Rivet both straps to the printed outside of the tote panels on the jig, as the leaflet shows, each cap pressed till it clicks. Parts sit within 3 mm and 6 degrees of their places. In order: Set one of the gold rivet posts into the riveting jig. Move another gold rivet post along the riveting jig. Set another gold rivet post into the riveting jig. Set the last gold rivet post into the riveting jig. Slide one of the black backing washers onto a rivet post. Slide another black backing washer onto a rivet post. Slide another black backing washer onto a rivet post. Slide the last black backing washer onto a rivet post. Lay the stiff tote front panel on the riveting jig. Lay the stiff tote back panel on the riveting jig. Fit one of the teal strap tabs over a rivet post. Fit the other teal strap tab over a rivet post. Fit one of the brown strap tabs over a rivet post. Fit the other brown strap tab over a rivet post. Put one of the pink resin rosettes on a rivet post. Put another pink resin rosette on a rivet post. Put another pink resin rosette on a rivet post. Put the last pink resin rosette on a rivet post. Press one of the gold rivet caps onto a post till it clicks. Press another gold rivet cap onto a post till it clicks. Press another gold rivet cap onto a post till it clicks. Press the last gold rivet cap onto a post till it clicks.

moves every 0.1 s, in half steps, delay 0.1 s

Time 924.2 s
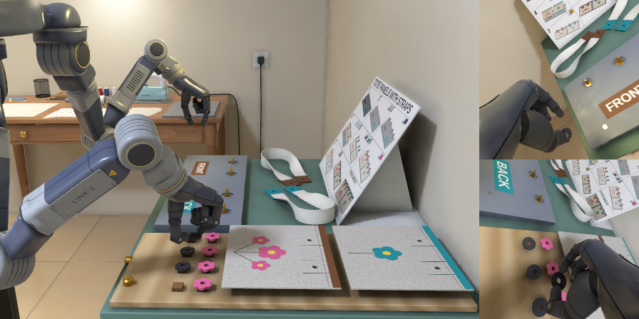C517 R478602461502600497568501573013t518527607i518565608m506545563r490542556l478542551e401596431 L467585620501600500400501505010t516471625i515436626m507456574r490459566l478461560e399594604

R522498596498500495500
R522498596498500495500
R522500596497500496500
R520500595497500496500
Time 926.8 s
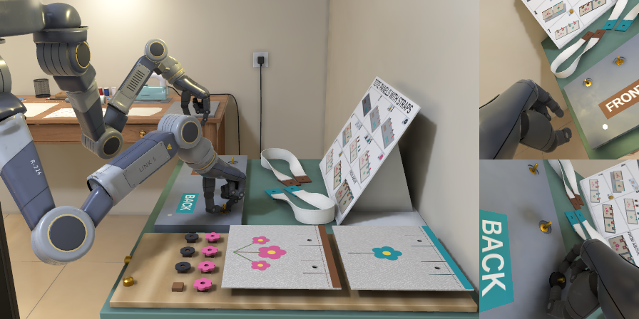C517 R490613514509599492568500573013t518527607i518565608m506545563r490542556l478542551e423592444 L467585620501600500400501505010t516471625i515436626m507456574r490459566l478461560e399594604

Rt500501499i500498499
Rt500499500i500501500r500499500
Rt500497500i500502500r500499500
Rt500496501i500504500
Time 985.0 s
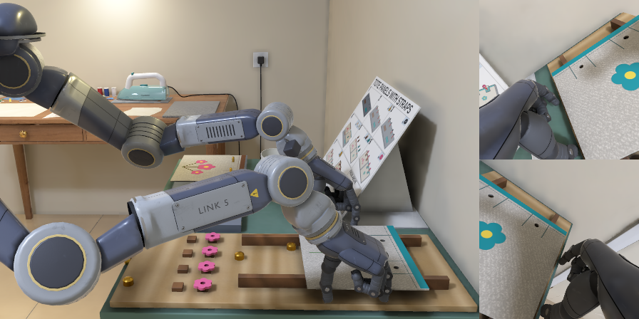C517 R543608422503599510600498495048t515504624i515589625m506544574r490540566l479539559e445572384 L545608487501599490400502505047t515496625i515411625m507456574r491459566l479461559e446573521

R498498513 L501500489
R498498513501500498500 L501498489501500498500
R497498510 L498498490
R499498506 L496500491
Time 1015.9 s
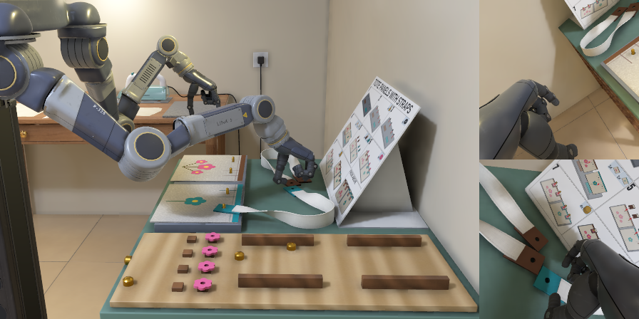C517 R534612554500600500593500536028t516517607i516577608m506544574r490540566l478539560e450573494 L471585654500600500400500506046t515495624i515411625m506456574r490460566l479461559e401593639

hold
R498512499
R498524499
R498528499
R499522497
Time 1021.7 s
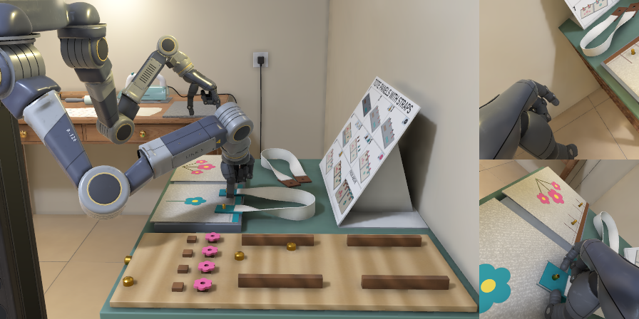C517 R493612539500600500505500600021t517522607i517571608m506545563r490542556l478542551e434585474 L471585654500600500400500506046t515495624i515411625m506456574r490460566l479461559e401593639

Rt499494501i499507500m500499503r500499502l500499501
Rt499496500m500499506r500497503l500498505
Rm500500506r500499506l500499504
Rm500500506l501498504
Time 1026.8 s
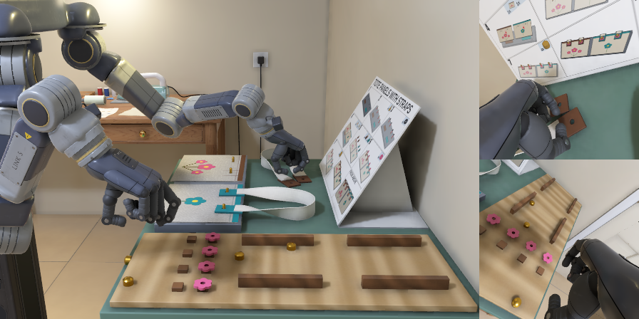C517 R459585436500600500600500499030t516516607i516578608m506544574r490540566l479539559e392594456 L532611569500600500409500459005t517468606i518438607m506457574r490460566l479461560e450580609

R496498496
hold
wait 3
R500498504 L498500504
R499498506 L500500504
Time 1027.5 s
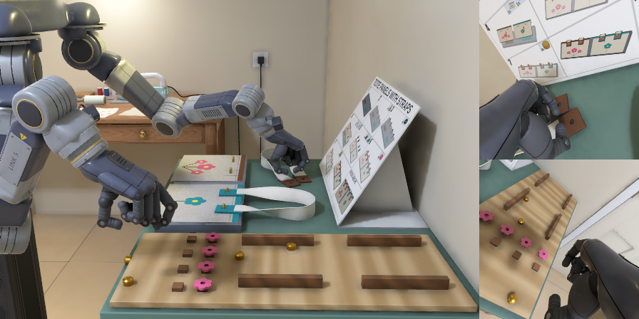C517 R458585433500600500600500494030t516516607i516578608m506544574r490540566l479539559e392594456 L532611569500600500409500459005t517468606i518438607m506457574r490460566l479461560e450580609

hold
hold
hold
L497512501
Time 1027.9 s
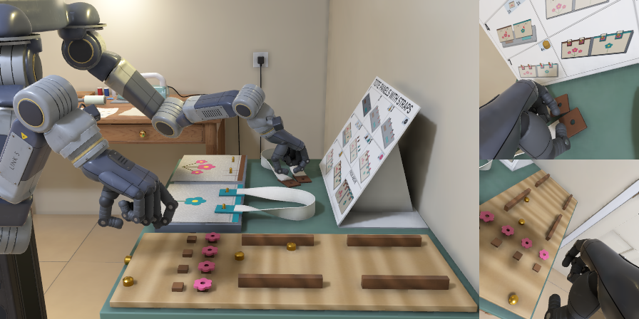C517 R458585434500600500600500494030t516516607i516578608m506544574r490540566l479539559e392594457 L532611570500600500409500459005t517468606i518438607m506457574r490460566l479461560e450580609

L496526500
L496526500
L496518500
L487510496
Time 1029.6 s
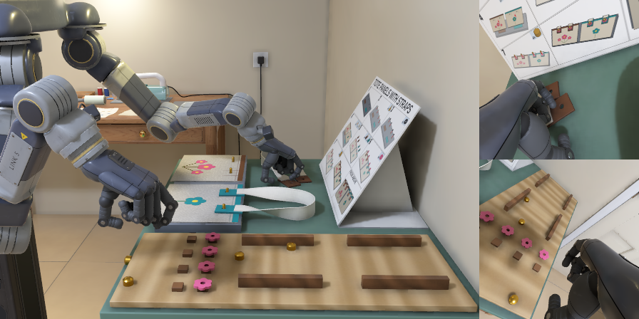C517 R458585433500600500600500494030t516516607i516578608m506544574r490540566l479539559e392594457 L526616567500600500409500459027t517483607i516423608m506457574r490460566l479461560e446583609

L499512502
hold
hold
L497504501
hold
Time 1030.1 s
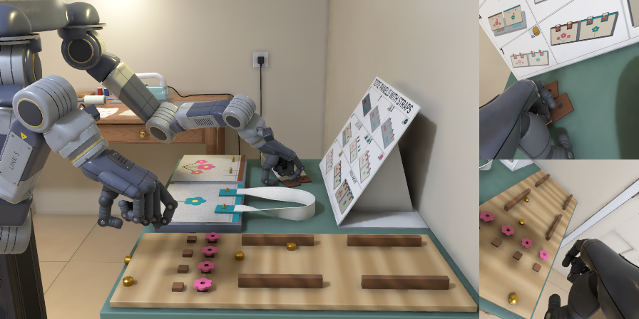C517 R458585433500600500600500494030t516516607i516578608m506544574r490540566l479539559e392594457 L527617567500600500409500459027t517483607i516424607m506457574r490460566l479461560e446584609

L496504500
L487502496i500500502
L477502493
L471504490
L473504491
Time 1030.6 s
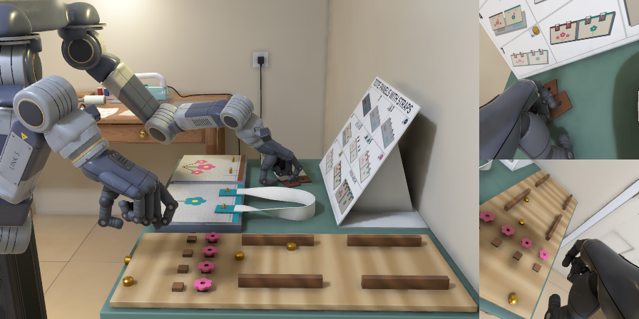C517 R458585433500600500600500494030t516516607i516578608m506544574r490540566l479539559e392594457 L525617566501600500409501459028t517483607i516423608m506457574r490460566l479461560e445585609

L482504496
hold
hold
hold
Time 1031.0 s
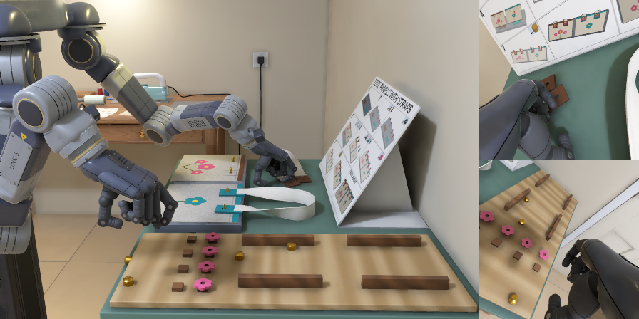C517 R458585433500600500600500494030t516516607i516578608m506544574r490540566l479539559e392594457 L522617565501600500409501459027t517483607i516424608m506457574r490460566l479461560e443586609

hold
L504494500
L516486499i499499500
L533488501
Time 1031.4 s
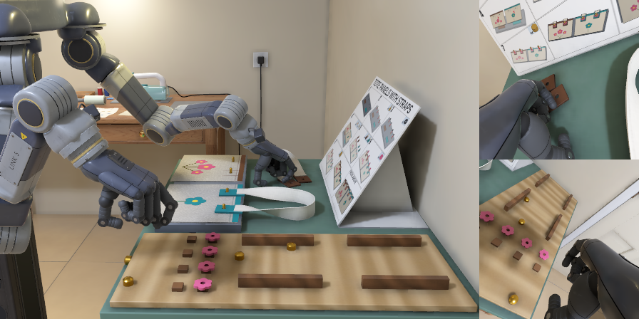C517 R458585433500600500600500494030t516516607i516578608m506544574r490540566l479539559e392594457 L522617565500600500409500459027t517483607i516424608m506457574r490460566l479461560e444585609

L543496499i500500499
L546500498
L538504499
L522512500
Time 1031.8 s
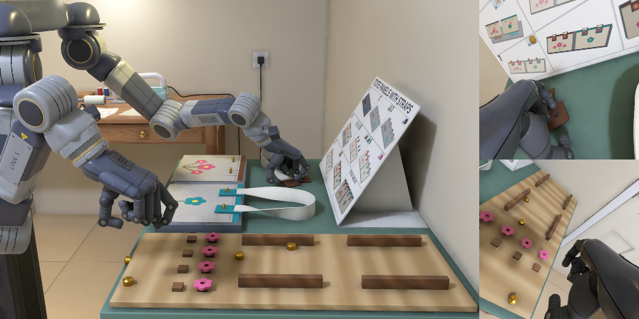C517 R458585433500600500600500494030t516516607i516578608m506544574r490540566l479539559e392594457 L531616564500600500409500459027t517483607i516424608m506457574r490460566l479461560e449580606

L506518501
L499512502
hold
hold
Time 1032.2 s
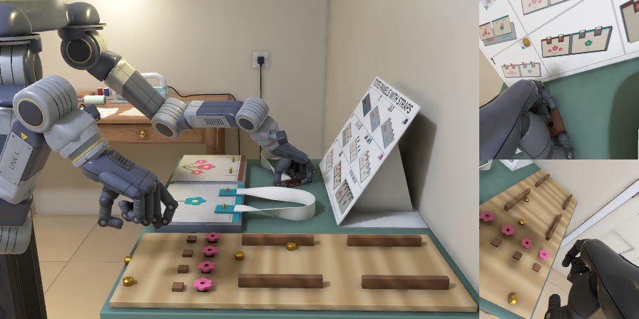C517 R458585433500600500600500494030t516516607i516578608m506544574r490540566l479539559e392594457 L534618564500600500409500459027t517483606i516424607m506457574r490460566l479461560e450579604

Lt500496500i500504501
Lt500495500
Li500505500
Lt500497500i500505500
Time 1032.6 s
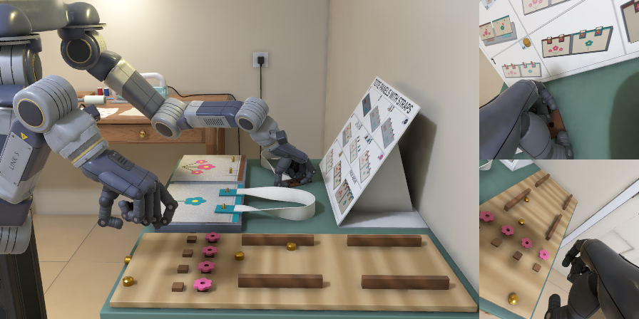C517 R458585433500600500600500494030t516516607i516578608m506544574r490540566l479539559e392594457 L534618564500600500409500459022t516479606i516427608m506457574r490460566l479461560e450579604

Li500505500
Lt500502500i500501500r500500499l500500499
Lt500499499i500503499m500500497r500500497l500500498
Ll501500497
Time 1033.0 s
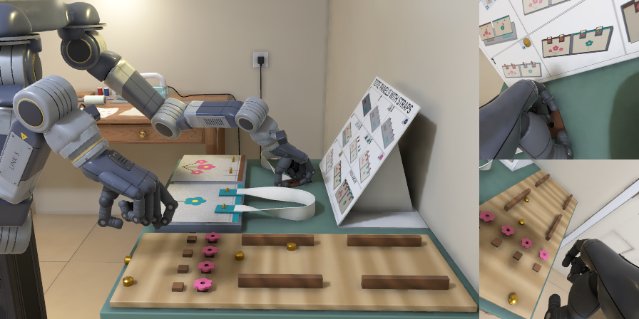C517 R458585433500600500600500494030t516516607i516578608m506544574r490540566l479539559e392594457 L534618564500600500409500459021t516479607i517429607m506457574r490460566l478461559e450580604

Lt501496499i501504499m500500497r500500497
L497502501m500500497r500500497l501499497
Lt500496499m500500497r500500497
Li500505499m500500497r500500497l500500498
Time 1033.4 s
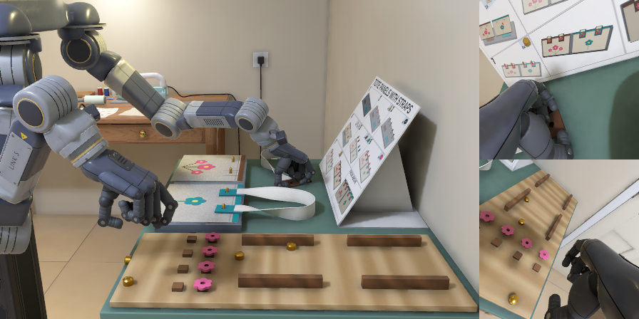C517 R458585433500600500600500494030t516516607i516578608m506544574r490540566l479539559e392594457 L534618564500600500409500459020t517478606i517429607m506457570r490460562l479460556e450580604

Lm501500497r500500497l500500498
L496502500
L486502497m500500497r500499498l500499498
L477502493
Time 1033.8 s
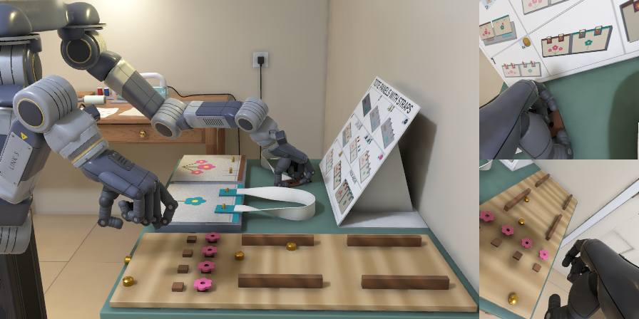C517 R458585433500600500600500494030t516516607i516578608m506544574r490540566l479539559e392594457 L534618564500600500409500459020t516478606i517429607m507457566r490460559l479460553e450580604

L471500490e493506505
L473500491t500497499i500504499m500499499r500499499l500499499
Lt500499500i500501500m501500500r500500499l501500500
L496500500t500501500i500499500m500500501r500500501l500500501
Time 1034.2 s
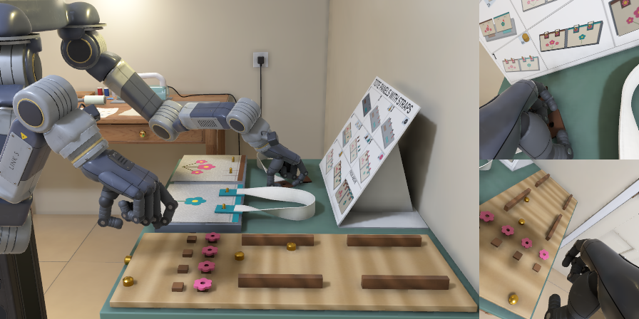C517 R458585433500600500600500494030t516516607i516578608m506544574r490540566l479539559e392594457 L529618561500600500409500459020t516478606i517429607m506456564r490459557l478459552e448581605

Lt500503500i500498500r500501501l500501501
Lt499504500i500496500
Lt499504500i500495500
Lt499503500i499494500m500500504r500500503l501501502
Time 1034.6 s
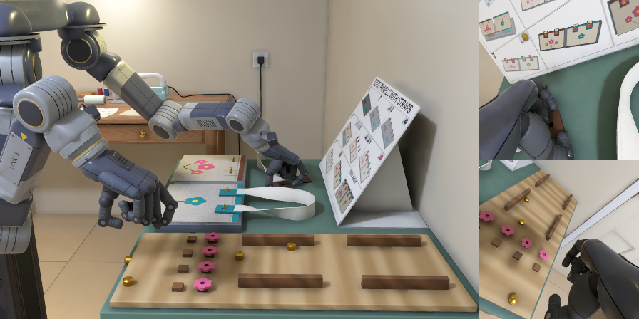C517 R458585433500600500600500494030t516516607i516578608m506544574r490540566l479539559e392594457 L529618561500600500409500459024t516481606i517427607m506456565r490460558l478460553e448581605

Lt500503501i499495501m500500506r500500504l501501504
L497500505m500500506r500501503
L493500514i499498501m500500505r500500502
L488502523r500500502l500500502
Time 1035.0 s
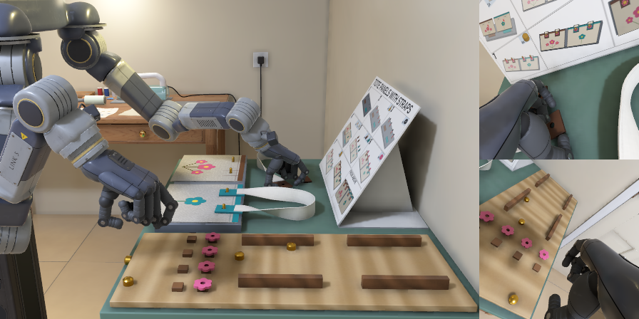C517 R458585433500600500600500494030t516516607i516578608m506544574r490540566l479539559e392594457 L529618562500600500409500459030t516484607i516421608m506457572r490460562l479461557e448581605

L488502525r500499504l500500503
L488502523t500498500i501504499r500499502l500500501
L492502516t500496500i501506499m500500497r500499498l500499498
Lt500496500l501500497
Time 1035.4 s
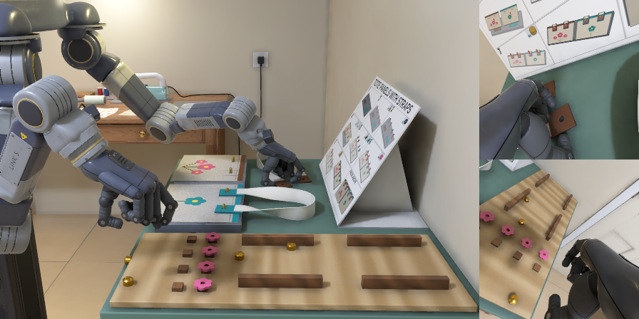C517 R458585433500600500600500494030t516516607i516578608m506544574r490540566l479539559e392594457 L526618566500600500409500459028t516483607i516423607m506457574r491459565l479461559e446584608

Lt500501500i500498501m500500501r500500502l500500502
Lt499503500r500501503l500501502
Lt500503500i500498501r499500502
L498500504500504500500r499500501l500500501
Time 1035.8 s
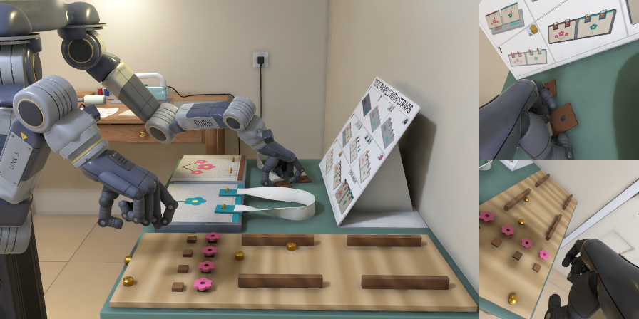C517 R458585433500600500600500494030t516516607i516578608m506544574r490540566l479539559e392594457 L526618567500600500409500459027t516482607i517424607m506457574r491460566l479461559e445584609

L498500504500508500500t501497499i500504500
Lt500496500i500505500
Lt500495500i500505500
Lt500496500i500505500
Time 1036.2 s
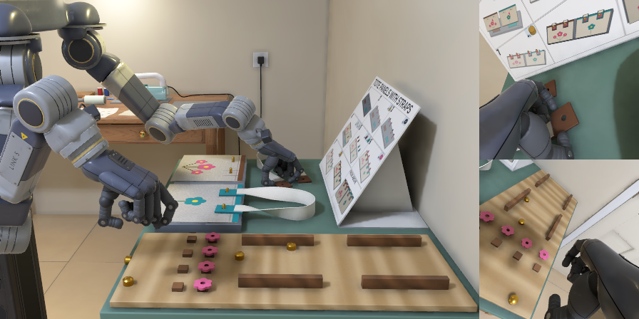C517 R458585434500600500600500494030t516516607i516578608m506544574r490540566l479539559e392594457 L526618567500600500407500462023t516480606i517428607m506457574r490460566l478461560e445584610

Li501505501
Lt500501500i500501500
Lt500499499i500503499m500500498r500500498l501500498
Lt500498499m500500497r500500497l501500497
Lt501496499i501504499m500500497
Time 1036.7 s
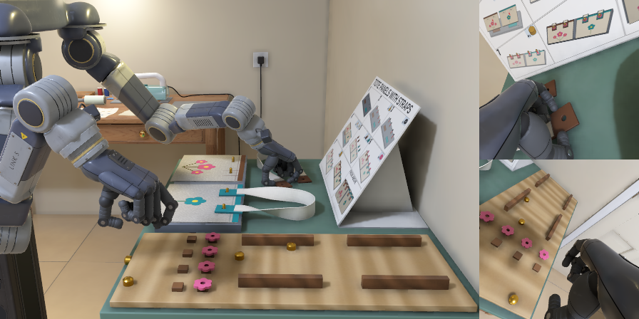C517 R458585433500600500600500494030t516516607i516578608m506544574r490540566l479539559e392594457 L526618567500600500407500463021t516479606i517430608m506456573r490460565l479461559e445584610

Lm500500497r500500497l500500497
Li501505499m500500497r500500497
Lt500496499i501506498m500500497l501499498
Lm500500497r500499497l501499498
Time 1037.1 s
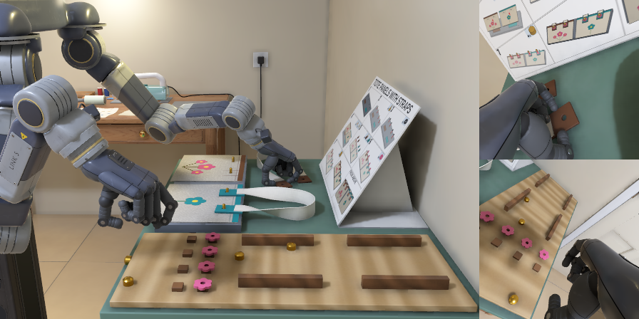C517 R458585434500600500600500494030t516516607i516578608m506544574r490540566l479539559e392594457 L526618567500600500407500463020t517478607i517430608m506456569r490460561l479461555e445584610

L500496500
L499474502m500500497r500499497l500500498
L498450504500504500500
L492436512500516500500m500499497r500499498l500499498
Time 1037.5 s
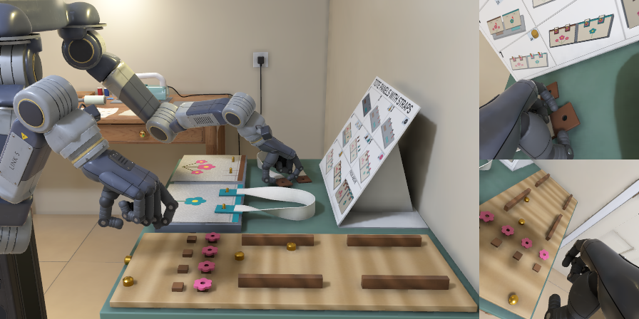C517 R458585433500600500600500494030t516516607i516578608m506544574r490540566l479539559e392594457 L526615567500600500407500463020t517478607i517430608m506456565r490459558l479460553e445584610

L486438520500526500500
L484458523498532499500e489500539
L483480525500536500500r500499499l500499499
L481494524500536500500
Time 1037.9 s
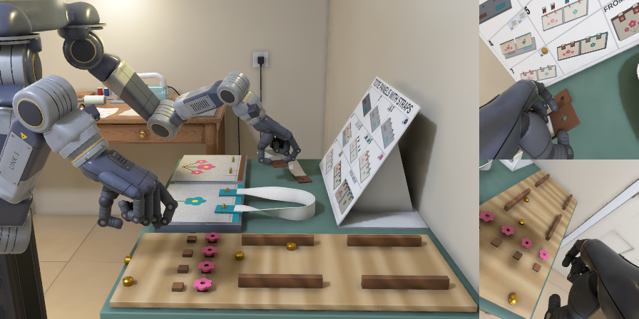C517 R458585433500600500600500494030t516516607i516578608m506544574r490540566l479539559e392594457 L524604571500600500401500483021t517478607i517430608m506455563r490458557l478459551e445583615

L482498522500536500500
L484498523500536500500
L484498523500536500500
L482498522498536499500
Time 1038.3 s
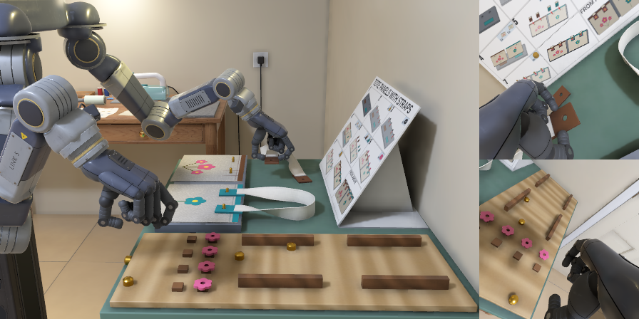C517 R458585434500600500600500494030t516516607i516578608m506544574r490540566l479539559e392594457 L520603576500600500401500511021t517478607i517430608m506455563r490457556l478458551e439585622

L481500524499536502500
L483500525500536500500
L484500523500536500500
L482500522500536500500e489494526
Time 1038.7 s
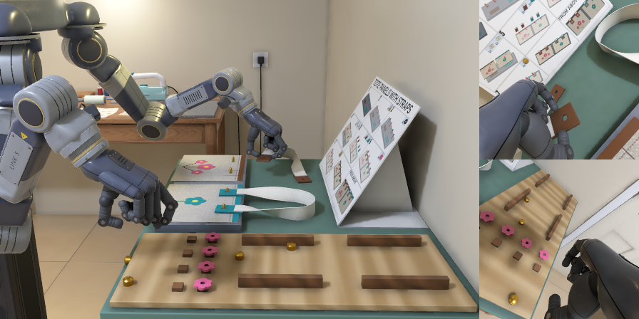C517 R458585434500600500600500494030t516516607i516578608m506544574r490540566l479539559e392594457 L517603581500600500408500539021t517478607i517430608m506455563r490457556l478458551e434587628

L484498523500536500500
L483498525500536500500
L481498524499536502500
L482498522499536502500
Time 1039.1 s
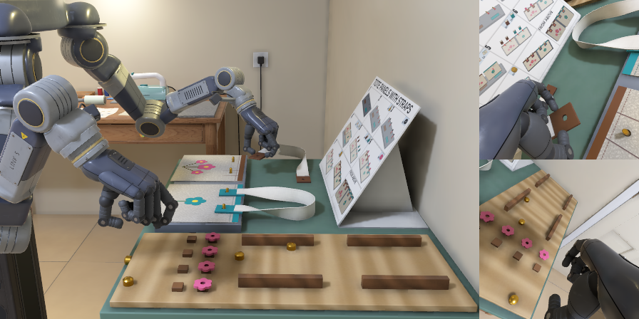C517 R458585434500600500600500494030t516516607i516578608m506544574r490540566l479539559e392594457 L513603586500600500422500563021t517478607i517430608m506455563r490457556l478458551e431586633

L484500523500536500500
L484500523500536500500
L484498523500536500500
L482498522500536500500
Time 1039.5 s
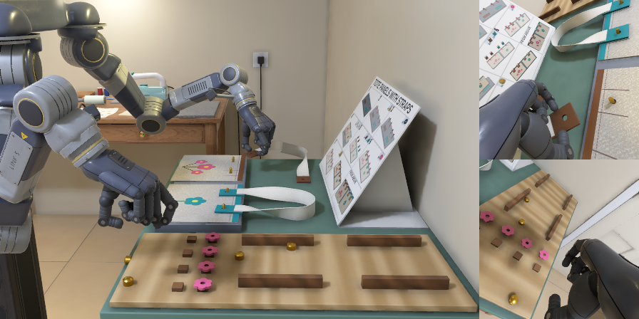C517 R458585434500600500600500494030t516516607i516578608m506544574r490540566l479539559e392594457 L509603590500600500443500582021t517478607i517430608m506455563r490457556l478458551e431584636

L482500522500536500500
L482500522500536500500
L484498523499536502500
L484498523499536502500
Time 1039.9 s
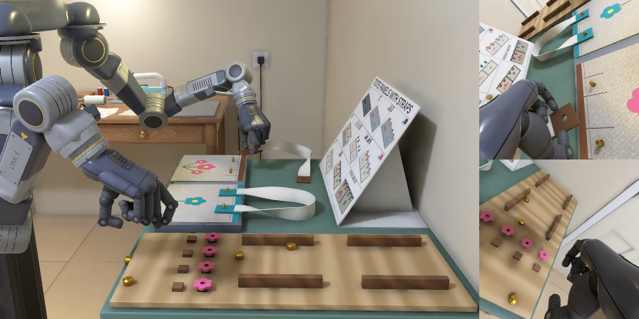C517 R458585434500600500600500494030t516516607i516578608m506544574r490540566l479539559e392594457 L506603595500600500468500595021t517478607i517430608m506455563r490457556l478458551e432582639

L482500522500536500500
L482502522500534500500
L483506521500532500500e512482513
L487512516500526500500
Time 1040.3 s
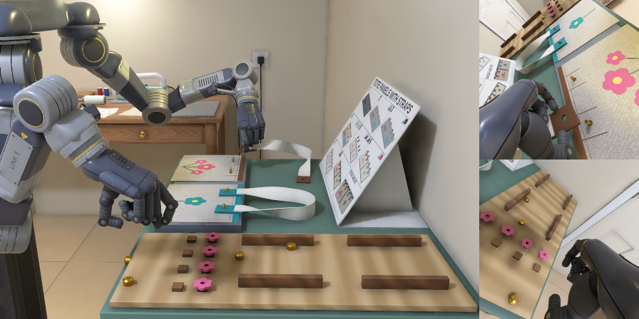C517 R458585434500600500600500494030t516516607i516578608m506544574r490540566l479539559e392594457 L502604600500600499494501600021t517478607i517430608m506455563r490457556l478458551e434578641

L490518511500516500500
L494512504
L497504501
hold
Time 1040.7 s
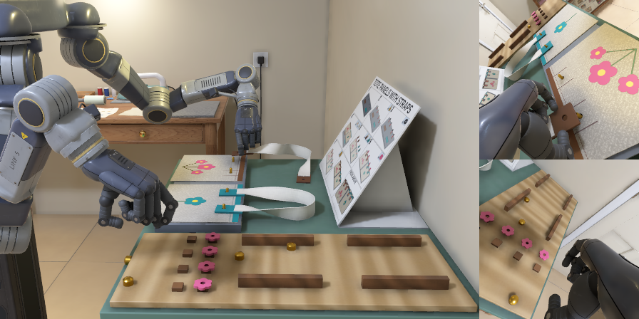C517 R458585434500600500600500494030t516516607i516578608m506544574r490540566l479539559e392594457 L501607602500600499505501600021t517478607i517430608m506455563r490457556l478458551e435577642

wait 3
L484502501509500509500
L473504500516500517500
L480504499512500513500
L493506501
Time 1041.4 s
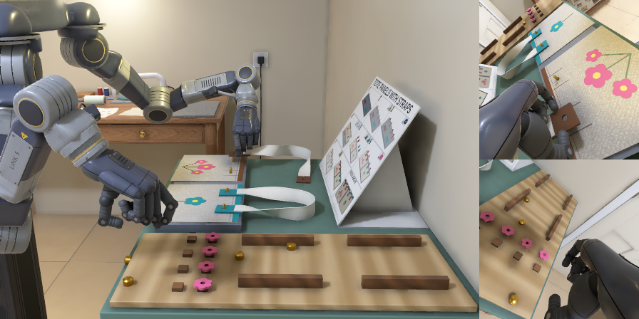C517 R458585434500600500600500494030t516516607i516578608m506544574r490540566l479539559e392594457 L498607602493600506505495600021t517478607i517430608m506455563r490457556l478458551e435577642

L497510501
L497512501
L497514501
L497514501
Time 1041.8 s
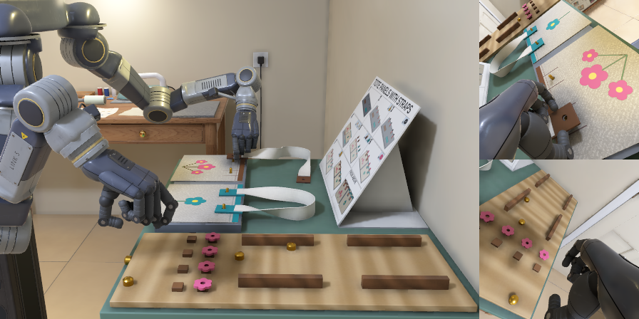C517 R458585434500600500600500494030t516516607i516578608m506544574r490540566l479539559e392594457 L497610602491599507505493600021t517478607i517430608m506455563r490457556l478458551e435577641

L498510499
L500506500t500497499i500504499
Lt500499500i500501500
L497500501t500501500i500499500
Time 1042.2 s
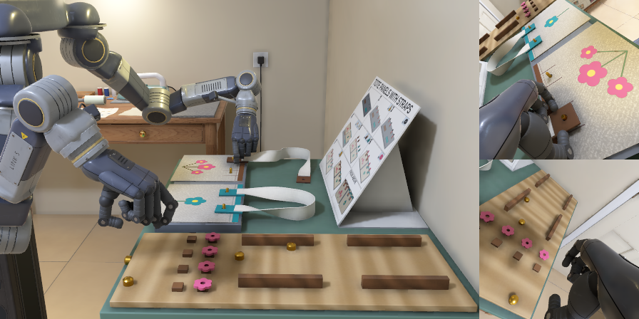C517 R458585434500600500600500494030t516516607i516578608m506544574r490540566l479539559e392594457 L497612602491599507505493600021t517478607i517430608m506455563r490457556l478458551e435578641

Lt500503500i500498500
Lt499504500i500496500
Lt499506501i499493500m500501502r500501502l500501501
Lt499504500m500501506l500502504
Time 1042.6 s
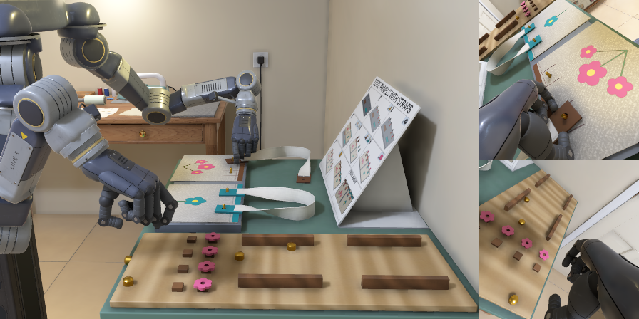C517 R458585434500600500600500494030t516516607i516578608m506544574r490540566l479539559e392594457 L497612602491599507505493600023t517480607i517429608m506455563r490457556l478458551e435578641

Lt499501500m500502507r500502506l501503504
Lt500500499m500500506r500501504l501501505
Lt500499499m500500505
Lm500499504r500500502l500500503
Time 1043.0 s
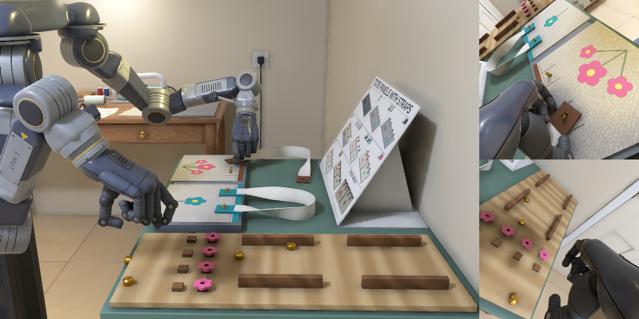C517 R458585434500600500600500494030t516516607i516578608m506544574r490540566l479539559e392594457 L497612602491599507505493600030t516485608i516422608m506457570r490460561l479461555e435578641

hold
Lr500500502l500500502
Lr500500502
Lr500500502
Lr500500502
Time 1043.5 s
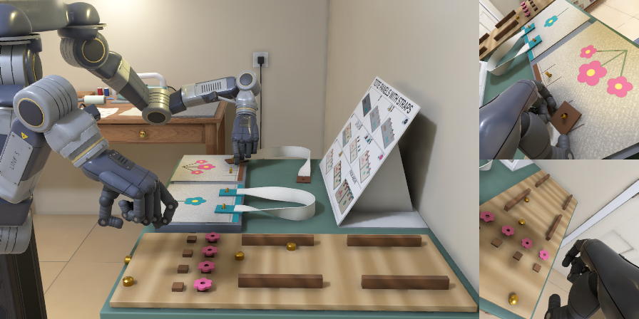C517 R458585434500600500600500494030t516516607i516578608m506544574r490540566l479539559e392594457 L497612602491599507505493600030t516484607i516422608m506456574r490460565l478461559e435578641

hold
hold
L498498499
hold
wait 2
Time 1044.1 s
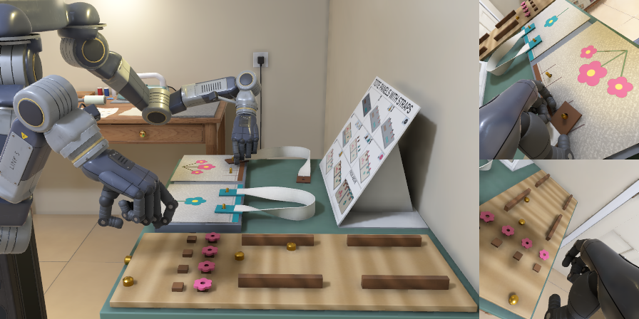C517 R458585434500600500600500494030t516516607i516578608m506544574r490540566l479539559e392594457 L497612602491599507505493600030t516484607i516422608m506456574r490460566l478461559e435578641

hold
hold
L502476496500498500500
L508452493500494500500i500501500
L523454485499482497500t500497500i500503499m500500499r500500499
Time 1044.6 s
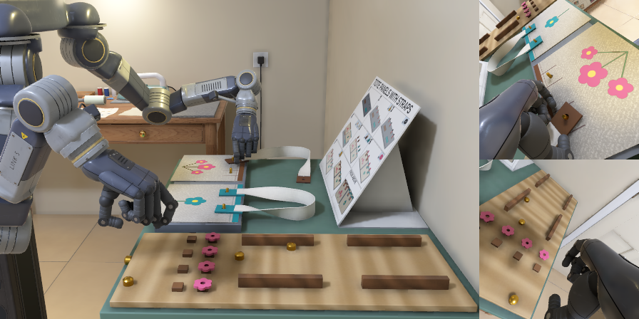C517 R458585434500600500600500494030t516516607i516578608m506544574r490540566l479539559e392594457 L497610602491599507504493600030t516484607i516422608m506456574r490460566l478461559e435577641

L535466479499470497500t500495499i500505498m500500497r500500497l501500497
L538480477499464497500t500499500i500500499m500500501r499500500l500500501
L538492478500464496500i500498501r500500501e507498495
L536498478500464496500m500500502r500500502l500500502
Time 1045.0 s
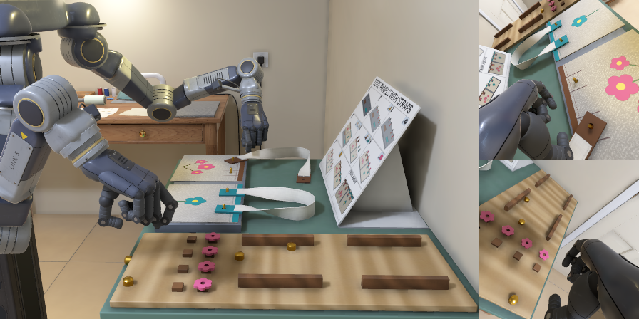C517 R458585434500600500600500494030t516516607i516578608m506544574r490540566l479539559e392594457 L503603598492599505488494599024t516480606i517426606m506456572r490460564l479461558e439575640

L535498479500464496500
L536498478500464496500
L536498478500464496500
L536500478499464497500
